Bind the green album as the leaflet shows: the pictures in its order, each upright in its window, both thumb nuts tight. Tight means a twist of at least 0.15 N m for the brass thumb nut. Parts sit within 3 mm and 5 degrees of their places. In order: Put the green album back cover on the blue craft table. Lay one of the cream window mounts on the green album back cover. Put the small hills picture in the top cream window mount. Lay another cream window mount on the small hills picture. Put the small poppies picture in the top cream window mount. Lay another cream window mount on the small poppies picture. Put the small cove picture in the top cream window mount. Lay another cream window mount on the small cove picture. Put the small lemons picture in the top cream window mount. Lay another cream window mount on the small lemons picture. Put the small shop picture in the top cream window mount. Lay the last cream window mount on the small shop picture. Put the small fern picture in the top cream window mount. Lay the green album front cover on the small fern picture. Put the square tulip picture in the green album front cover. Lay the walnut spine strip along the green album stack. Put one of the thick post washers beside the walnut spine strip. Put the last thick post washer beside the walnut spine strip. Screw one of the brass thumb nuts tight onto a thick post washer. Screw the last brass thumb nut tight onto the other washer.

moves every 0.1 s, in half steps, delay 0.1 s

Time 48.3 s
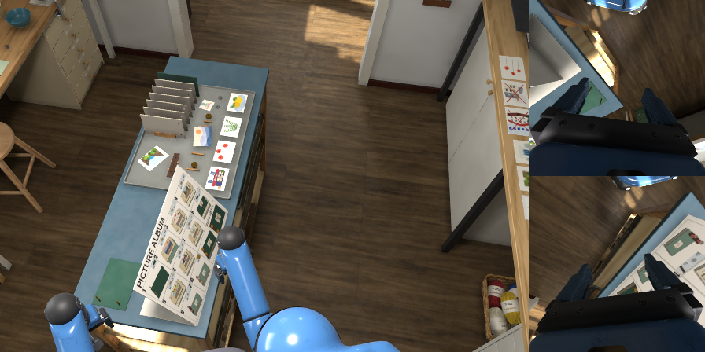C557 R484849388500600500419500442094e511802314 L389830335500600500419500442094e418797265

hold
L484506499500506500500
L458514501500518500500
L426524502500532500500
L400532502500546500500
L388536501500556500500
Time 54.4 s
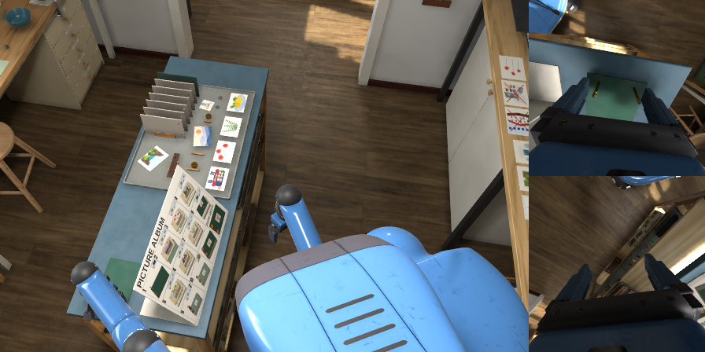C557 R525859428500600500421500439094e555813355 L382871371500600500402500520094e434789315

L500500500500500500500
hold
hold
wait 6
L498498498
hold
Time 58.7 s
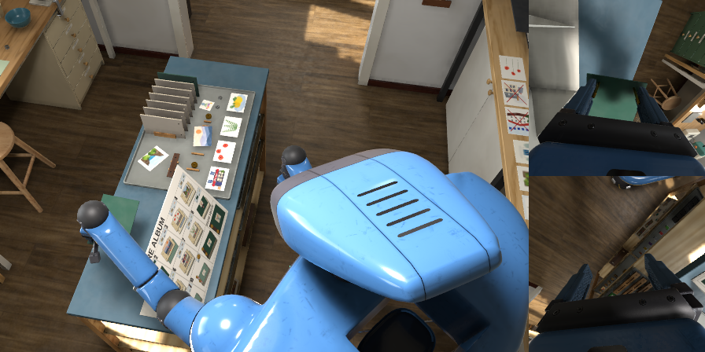C557 R530859467500600500424500435094e564813393 L389820403485598514402483513072e450795342

B530453511
B532451511
B533449511
B534447512
B534446513
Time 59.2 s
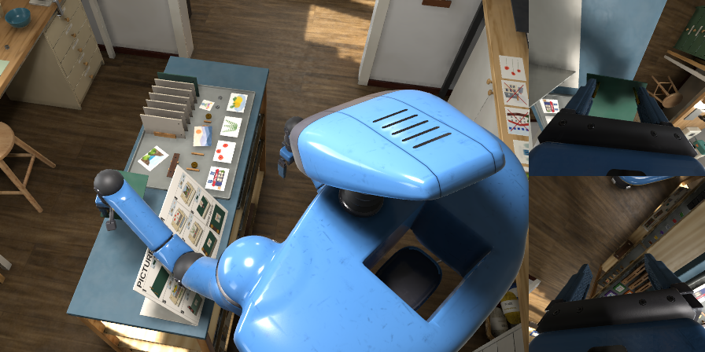C557 R533859500500600500428500431094e571813430 L396820430484598513402483509072e460795374

B535445512
B536444512
B537442513
B537442513
B537442513
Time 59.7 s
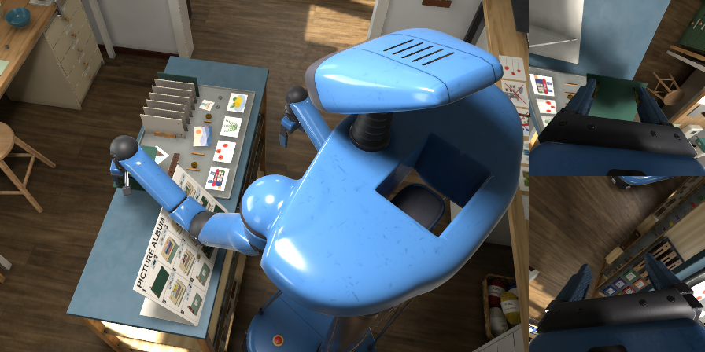C557 R535859531500600500431500428094e575813460 L400820455484598513402483504072e466795399

B537442513
B537442513
B537442513
B537442513
B537444513
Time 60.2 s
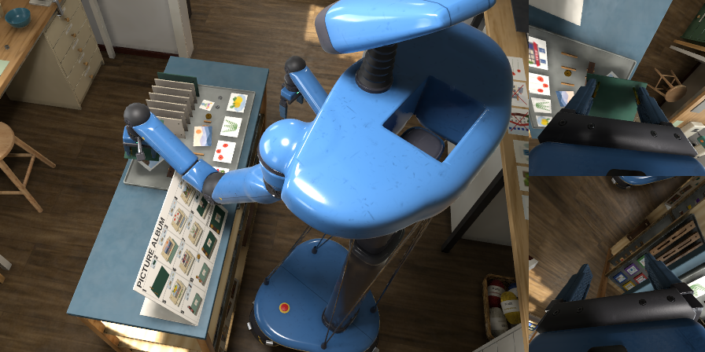C557 R535859567500600500434500425094e579813498 L404820484483598512401483500072e473795432

B536445513
B535445512
B534446512
B533448512
B532450511
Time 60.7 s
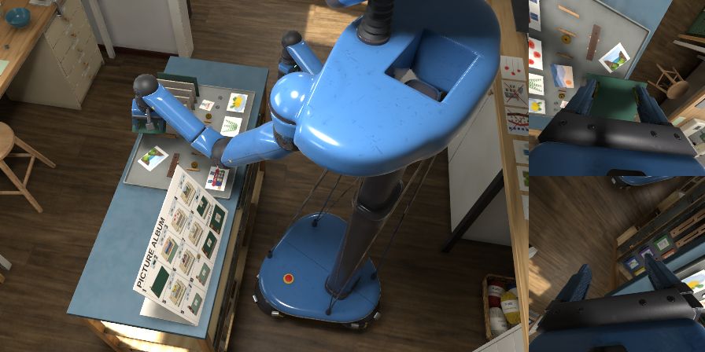C557 R533859602500600500438500421094e580813535 L407820512483598511402483495072e478795463

B531451511
B530454511
B528456510
B526458509
B525461509
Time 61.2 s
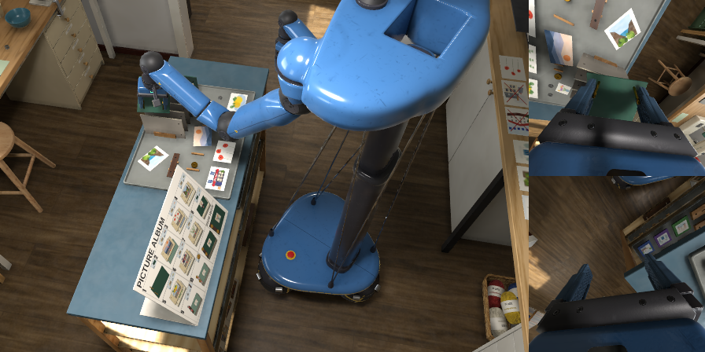C557 R530860630500600500441500419094e580813566 L408821536482598510402483491072e481795491

B524463508
B521466507
B519469507
B518473506
B516475505
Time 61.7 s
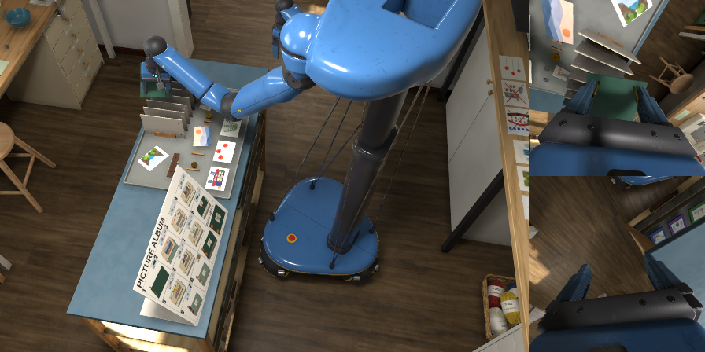C557 R528860651500600500444500417094e579813589 L408820553482598510402483488072e483795511

R500498498 B513479505
B511482505
B509486503
B507489502
B504492502
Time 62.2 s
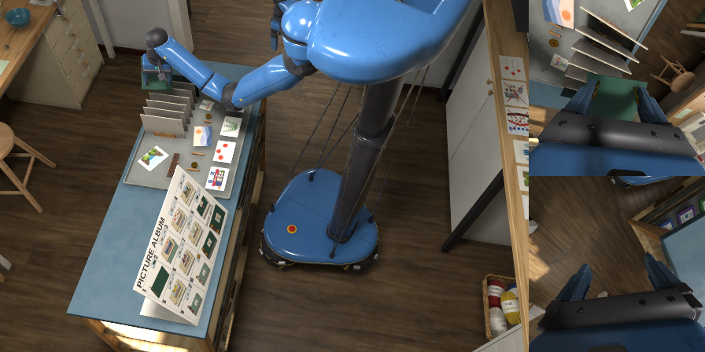C557 R526860663500600500445500416094e578813602 L408820563482598509402483486072e483795522

B502496501
hold
hold
hold
hold
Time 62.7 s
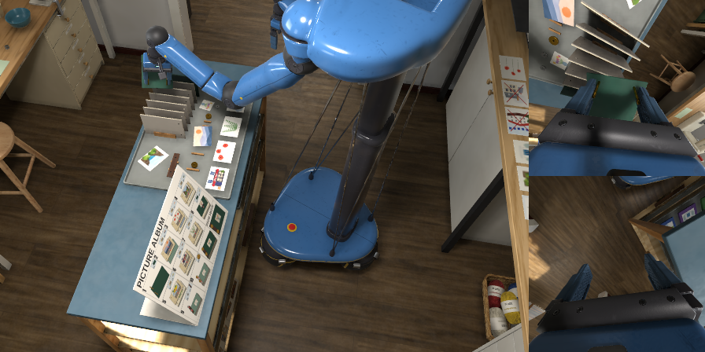C557 R526859664500600500445500416094e578813605 L408820564482598510402483486072e483795524

hold
hold
hold
hold
hold
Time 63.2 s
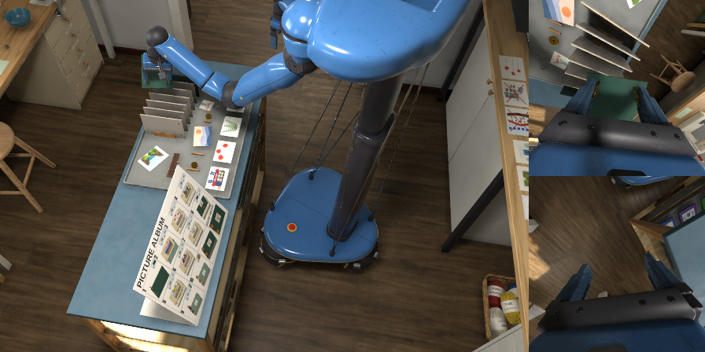C557 R526859664500600500445500416094e578813605 L408820564482598509402483486072e483795524

hold
hold
L519504516502490500500
L541512537502480500500
L561520555502470498500
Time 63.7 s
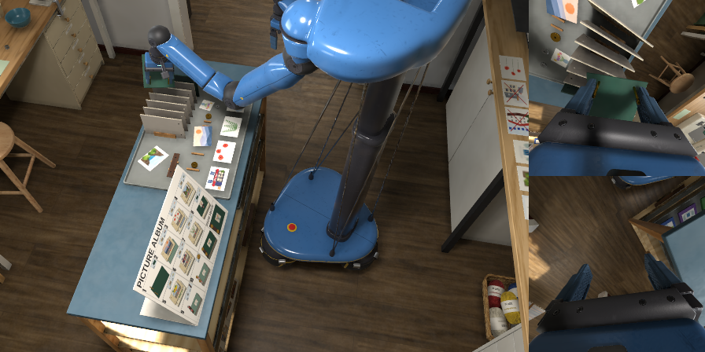C557 R526859664500600500445500416094e578813605 L412822567481598509404483479072e486797526

L576522568504462496500
L584524575505460494500
L586524575505462494500
L588526573505462492500
L588528571503462492500
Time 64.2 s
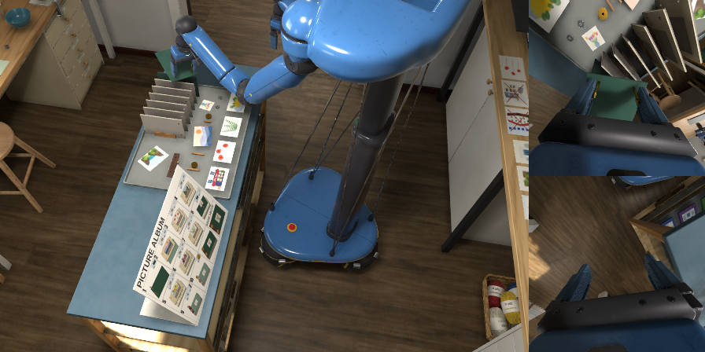C557 R526859664500600500445500416094e578813605 L434829587484599506417489445072e498801533

L588528571500460494500
L586528573500458498500
L582536574500456496500
L580548570500454494500
L574560568503454490500
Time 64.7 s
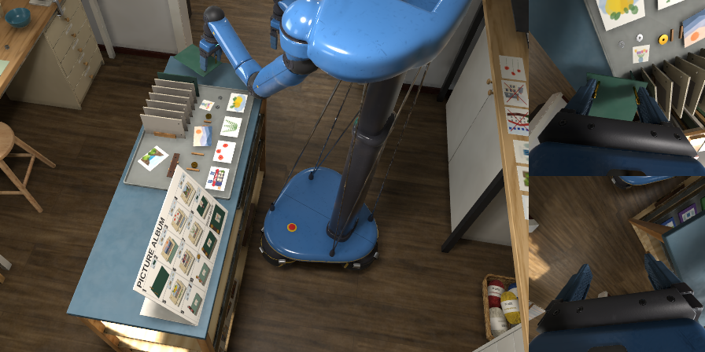C557 R526859664500600500445500416094e578813605 L456838605487599499443491419072e505800540

L568572565505454488500
L559580561507456487500
L553582554507462487500
L537572537507472489500
L522560522505484494500
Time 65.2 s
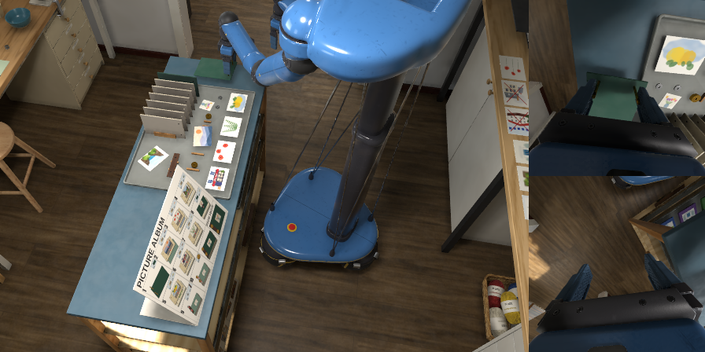C557 R526859664500600500445500416094e578813605 L473859622498600498478498402072e508795550

L509544509504492498500
L500528502
L498520498
L498516498
L500514500
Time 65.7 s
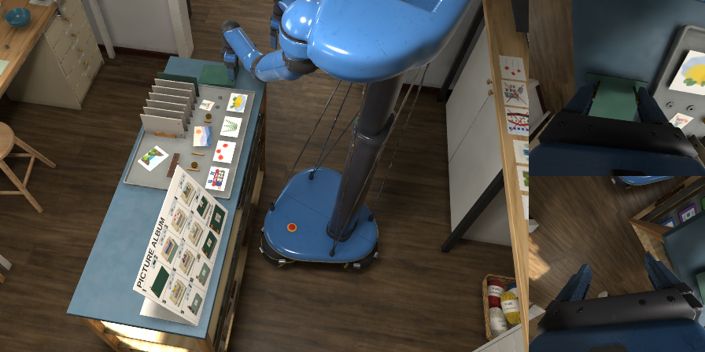C557 R526859664500600500445500416094e578813605 L474869623500600500483500401072e508792553

L500512500500500500518
hold
hold
hold
hold
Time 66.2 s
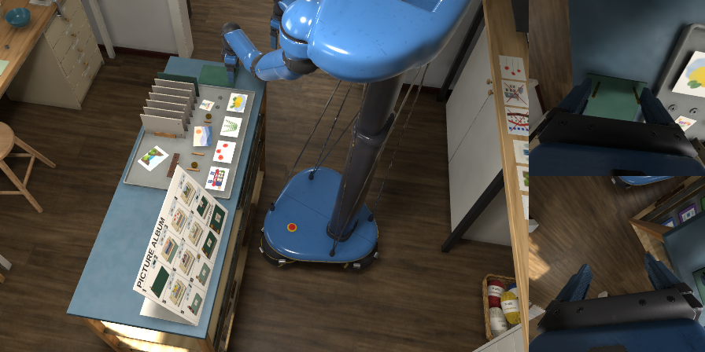C557 R526859664500600500445500416094e578813605 L474871624500600500483500401090e508792553

hold
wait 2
R502492498502490500468 L502476500500502500500
R505484494506480502500 L508452497500506502460
R507478491508474501500 L522434494503518508460
R507476491510470501500 L535422491505530514460
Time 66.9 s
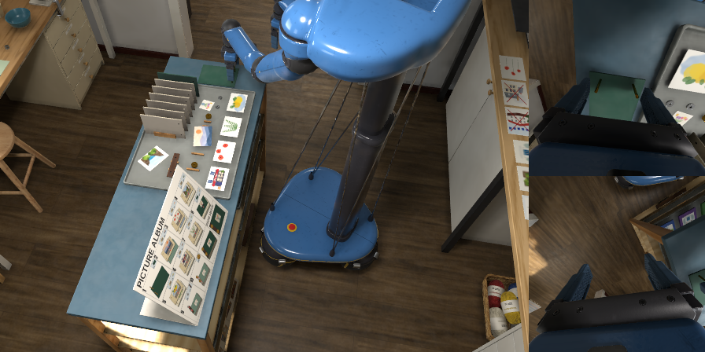C557 R526858664499600502452502412090e579813603 L475865623499600500481500402090e509794552

R507476491510468501500 L538432495509532517460
R505478492510468501500 L533450505511530517460
R505482494510468499500 L520470524511526517466
R504484496510470499500 L508482546512522519500
R502486496508470501500 L507472560512526525500
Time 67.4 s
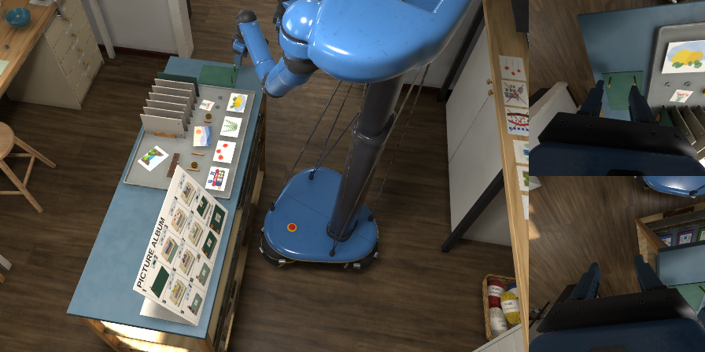C557 R528851661497599512483511402062e583815598 L483849626484598513454504412031e519802544

R502484496508470501500 L513454563513532531500
R506482496508470501500 L513454555513524531500
R505482494510470501500 L506466546514510525500
R503484492510472501500 L502482526511502513500
R501484492508472501500 L499494508
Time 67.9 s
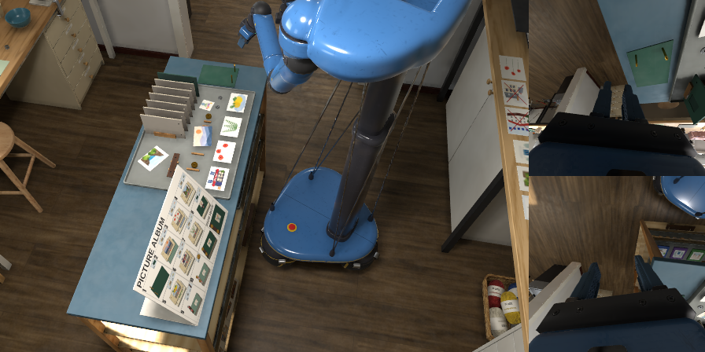C557 R529847660492598518508519402062e586815595 L485840640465590528438500422022e523801547

R503482494508470501500
R503478494510468501500 L498500500500500500500
R505478492510466501500
R505476490510468501500
R505478492510472499500
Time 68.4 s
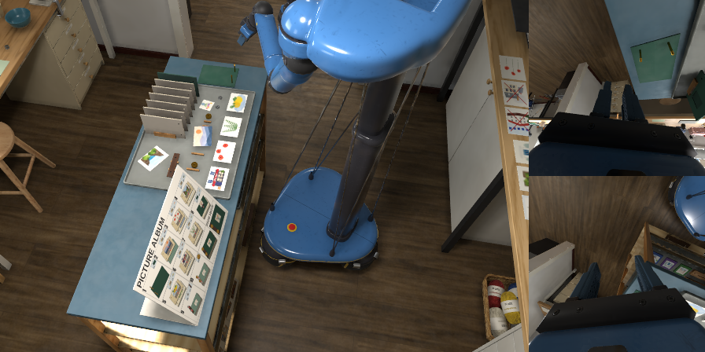C557 R530841658483596524539528412062e591816590 L485840641464588530438500422022e523801547

R503482492506478500500
R502490496504488502500
hold
R500500500500500500500
hold
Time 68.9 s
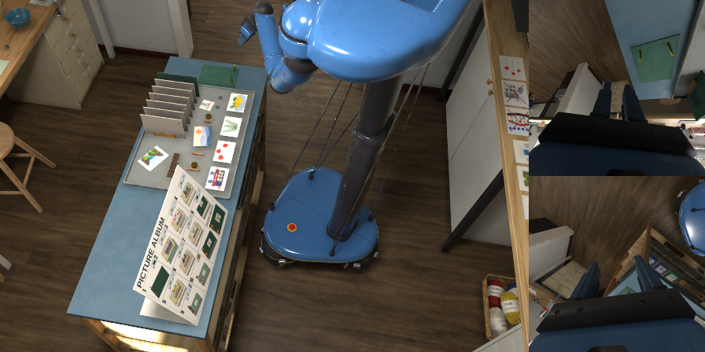C557 R531838656479594526550533420062e593816588 L485840641464588530438501422022e523801547

hold
B501505507
B502513520
B504522534
B506531547
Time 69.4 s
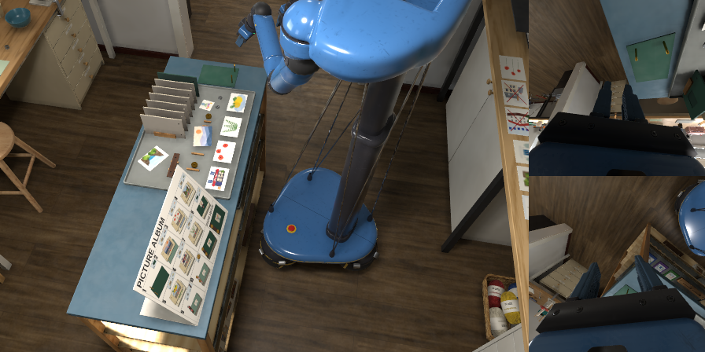C557 R524838653478595524553532422062e586816585 L479840636462588528441500419022e519801540

B507539557
B506544565
B506546570
B506547572
B507545569
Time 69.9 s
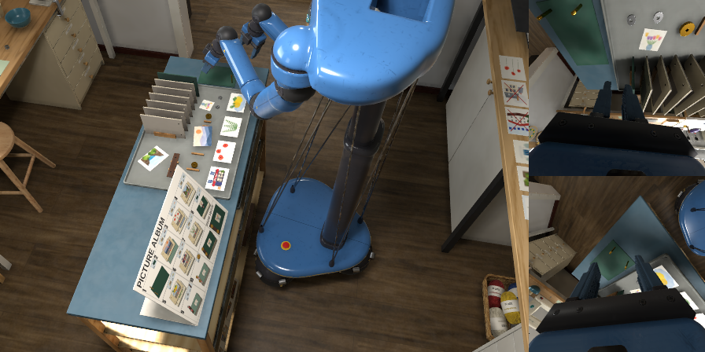C557 R486838621474595520569532435062e563816571 L445840595458589519459501409022e506801513

B506541563
B505536555
B505529544
B504520530
B502510516
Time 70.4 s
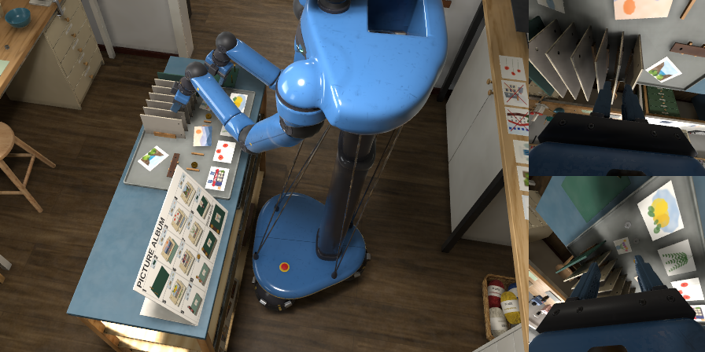C557 R455838580471595514582532452062e541816549 L421840546454588510480501402022e499801480

hold
hold
hold
hold
hold
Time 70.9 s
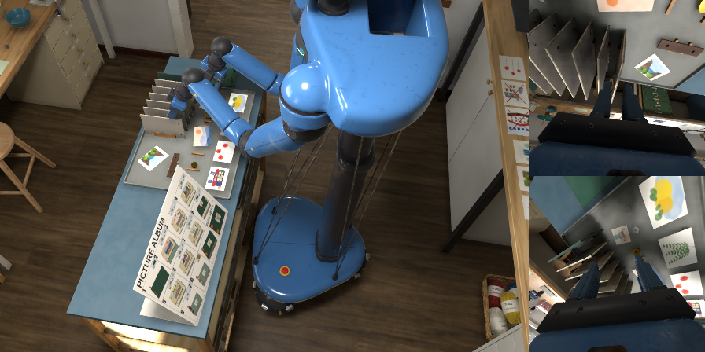C557 R452838576470595512583532454062e539816546 L420840541454588508483500401022e499801476

hold
hold
hold
hold
hold
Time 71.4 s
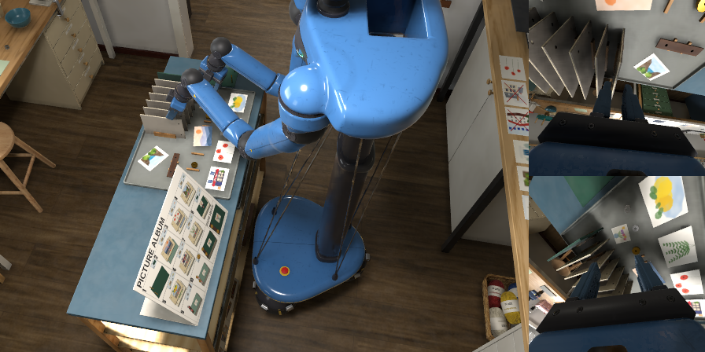C557 R452838575470595513583533454062e539816546 L419840540454588508483501401022e499801476

hold
hold
hold
hold
hold
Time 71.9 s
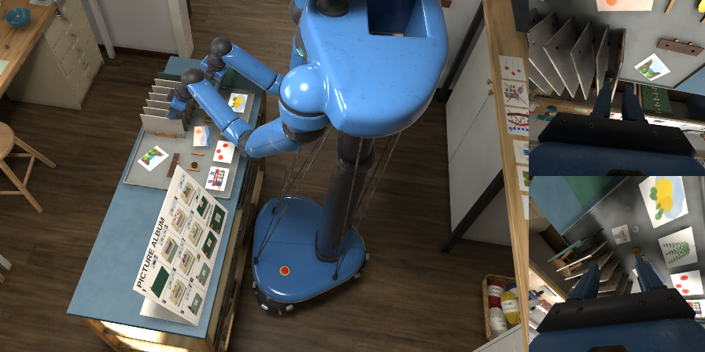C557 R452838575470595513583532454062e539816546 L419840540454588508483501401022e499801476

L488520503
L476540504
L470546504
L474540502
L486522501
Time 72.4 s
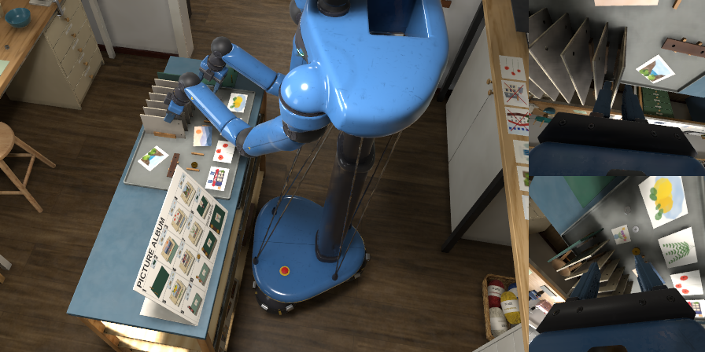C557 R452838576470595513583533454062e539816546 L415847541454588508483500401022e496799477

L496506500
hold
L502500500498502500478
hold
L500498500500500500500
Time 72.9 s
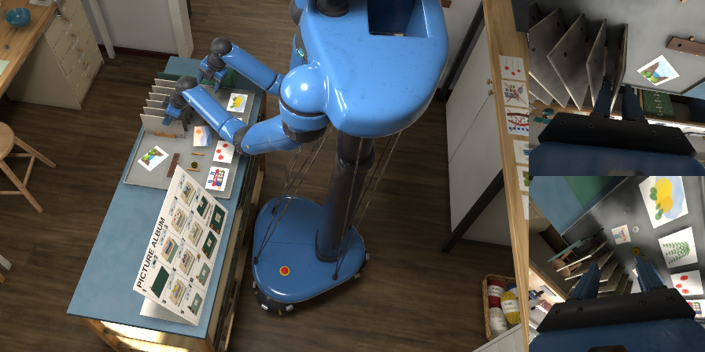C557 R452838576470595513583533454062e539816546 L413850541454588508483500401022e495798478

hold
hold
hold
hold
hold
R501500512
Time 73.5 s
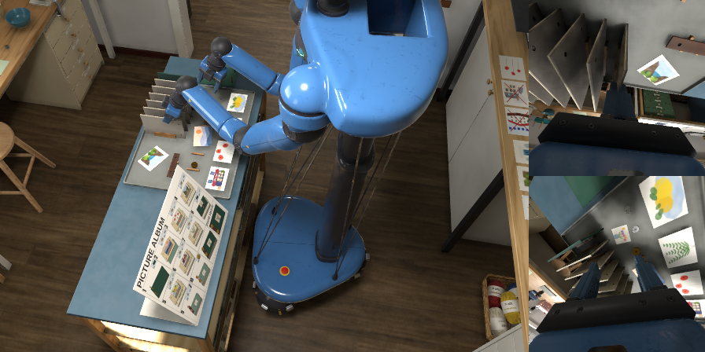C557 R452838576470595513583532454062e539816546 L413850541454588508483500401003e495798478

R502500526500502500500
R503498534
R503498534500502500500
R503500532500504500500
R502500528
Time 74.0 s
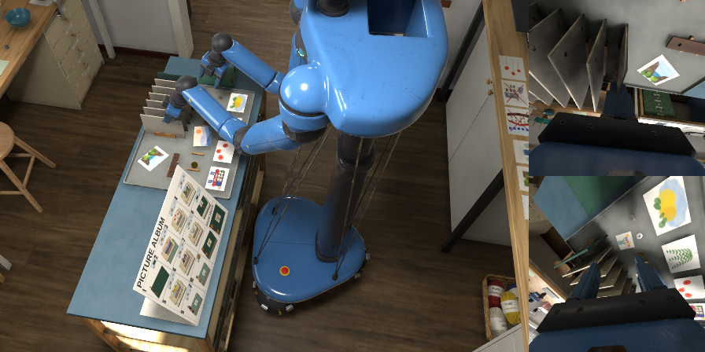C557 R453838582470595513582532453062e537816547 L413850541454588508483500401003e495798478

R502500526500502500500
R502498526502502500500
R503498532502504500500
R503500534500504500500
R503500532
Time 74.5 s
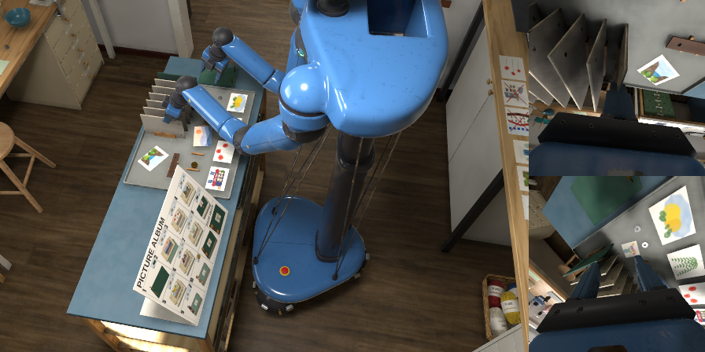C557 R453838590470594514581533451062e535816548 L413850541454588508483500401003e495798478

R504500526500502500500
R503498514
R500498504
hold
hold
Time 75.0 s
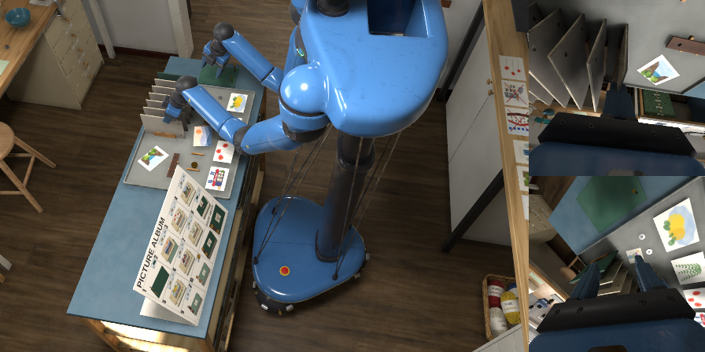C557 R454838596471595514580532450062e533815550 L413850541454588508483500401003e495798478

hold
hold
R500500498
hold
R500498498
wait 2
L500478498
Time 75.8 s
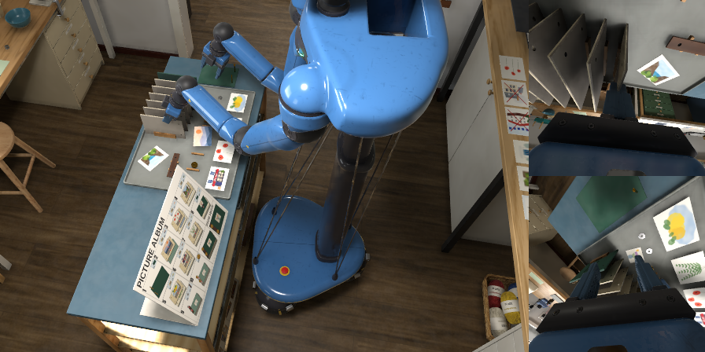C557 R454838595471595514580532450062e533815550 L413850541454588508483500401003e495798478

L500454498
L500442496
L501440492504500500500
L508444477516506501500
L515448463528510502500
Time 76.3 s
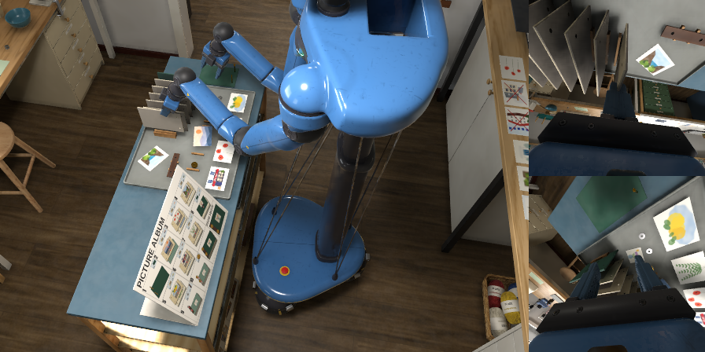C557 R453838596471595514580532450062e533815550 L413837540454588511482503402003e495798477

L522452450540514501500
L526454446548516500500
L526462456550516502500
L526468470552516502500
L523478488554516502500
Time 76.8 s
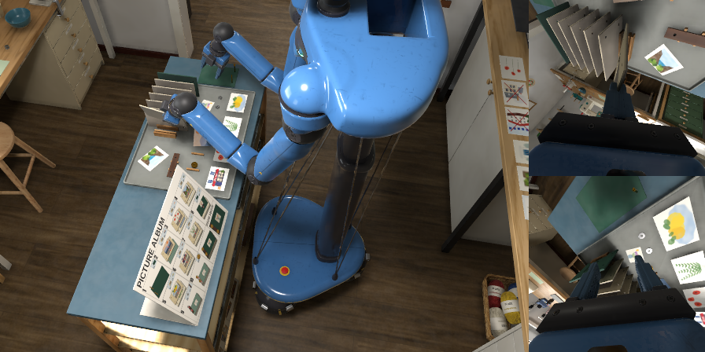C557 R454838595471595514580532450062e533815550 L421824527458572556467545417003e507811454

R500500498500498500500 L520484502556516503500
R502492476502492502500 L517492515556514503500
R504482452504484502500 L516498523556512501500
R507476433504478502500 L516502529556512501500
R504472427506472503500 L516504529554510504500
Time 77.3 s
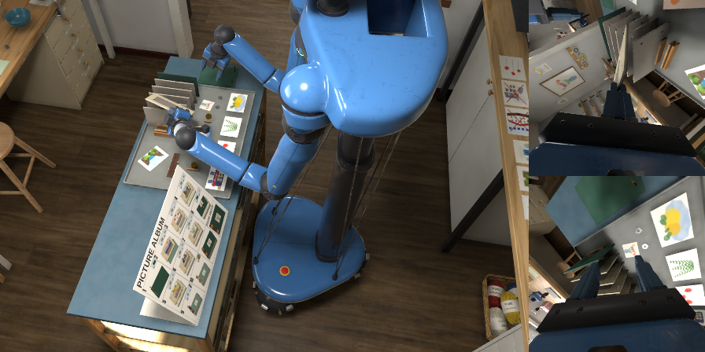C557 R454835586468594513585535459062e537816547 L426822531467532589457579456003e517814446

R504474429506470503500 L516506527552506502500
R505476435504472504500 L518506525550502500500
R505478437504472504500 L522510526542498499500
R505480437504474504500 L529518532536494497500
R503486442502478504500 L542532547532494495500
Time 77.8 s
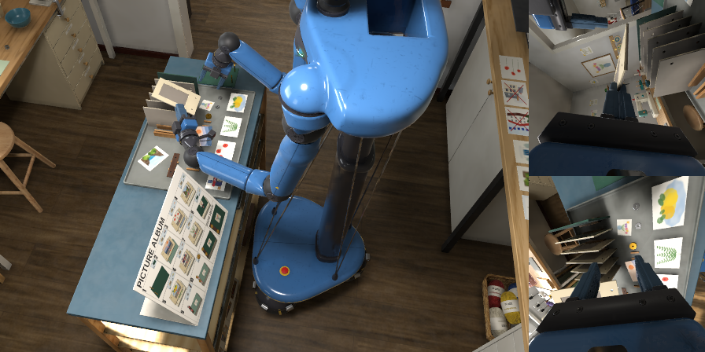C557 R455829569462592510591539483062e543816545 L430824538468495595457590491003e518815445

R498494450502482502500 L551542558528496496500
R491510469 L542538553520498496500
R487524487500496500500 L529526538512498497500
R490520497 L514512521
hold
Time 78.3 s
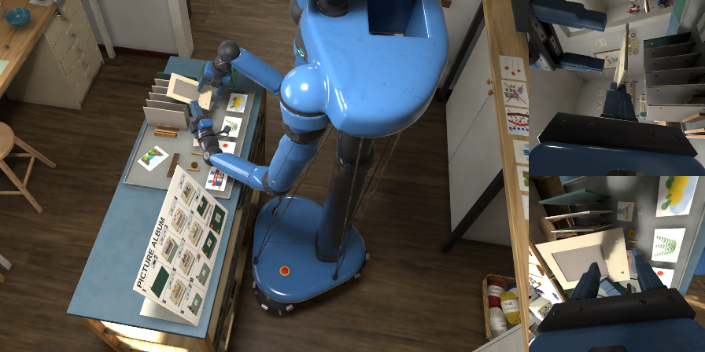C557 R454831560460592507591540494062e546816545 L441834550464478591460592506003e518814450

hold
hold
hold
hold
R500500500
hold
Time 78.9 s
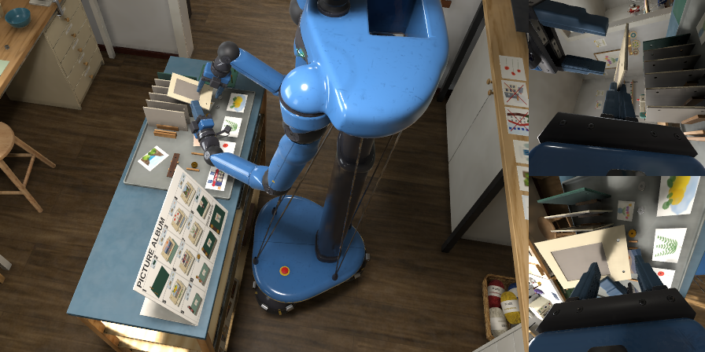C557 R453831560460592507591540494062e546816545 L441834551464478591460591506003e518814450

R500502500
R496516502500500502500
R490530505
R490530505
R490524503
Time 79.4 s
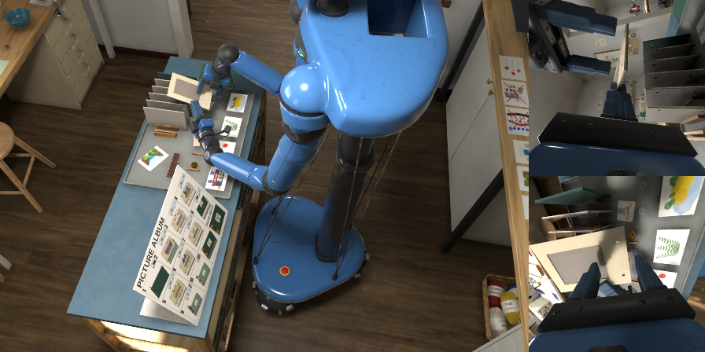C557 R452834561460591507591541494062e547815545 L441834551464478591460591506003e518814450

hold
hold
R500500500500498502476
hold
R502500500500500500500
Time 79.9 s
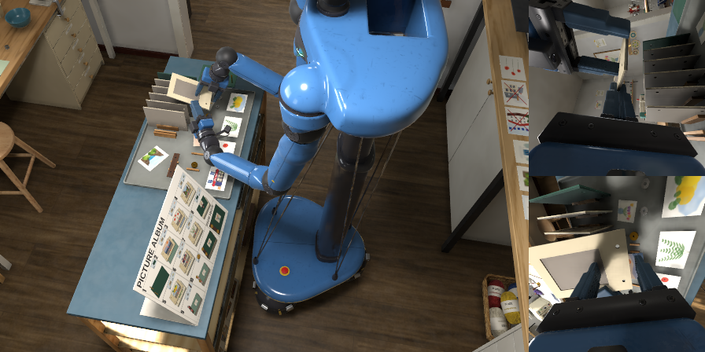C557 R451837561459591507591541494062e548815545 L441834551464478591460592506003e518814450

hold
hold
hold
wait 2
L500498500500500500519
hold
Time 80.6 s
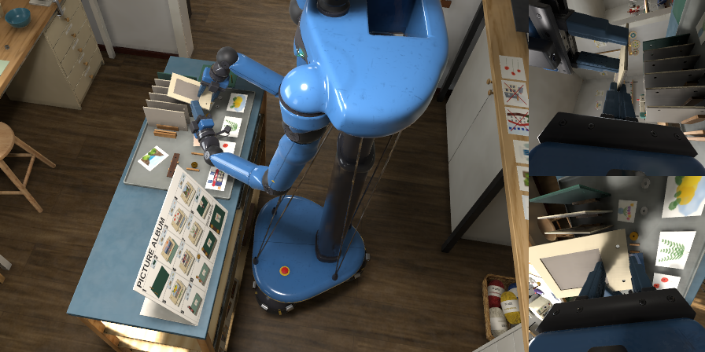C557 R451837561459591507591541494043e548815545 L441834551464478591460591506003e518814450

hold
hold
hold
hold
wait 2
L510506477
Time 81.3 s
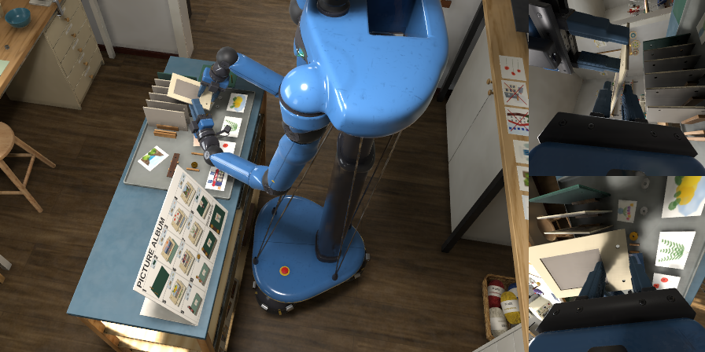C557 R451838561459591507591541494043e548815545 L441834551464478591460591506022e518814450

L520512450
L532518423
R500498502 L540518406498498500500
R504500524500500498500 L548516400484494497500
R510504549500502494500 L554508401470490496500
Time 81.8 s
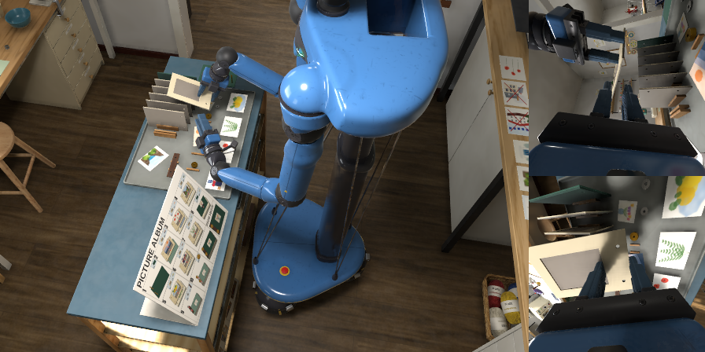C557 R451838563460591506591541494043e547815544 L450838530462484591461592500022e534816437

R513508579501502490500 L556504405459486495500
R514512599503500484500 L553504411457484495500
R519516607505502484500 L538502429468486497500
R521516609503504486500 L526500450480490498500
R525514608499506488500 L512500475490494499500
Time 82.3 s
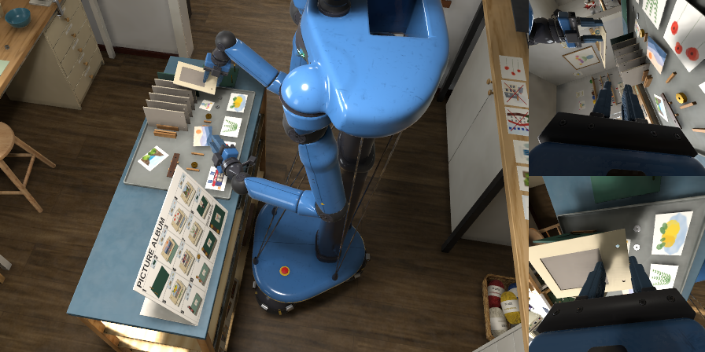C557 R456841589471595508595529493043e537816548 L462839508452514586467588467022e561810425

R529512608495508490500
R531522608493508487500
R531534604492508479500
R528550594492506471500
R525560580493502468500
